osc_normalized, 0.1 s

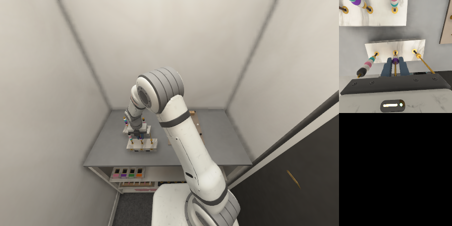R 452 331 971, 0 0 -100, 0 -100 0, 18. Base. Camera 6 148 1617, 72 -2 -69, -3 -100 0

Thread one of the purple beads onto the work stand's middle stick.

[0.000, 0.000, 0.000, 0.000, 0.000, 0.000, 0.52, 0.000, 0.000, 0.000]
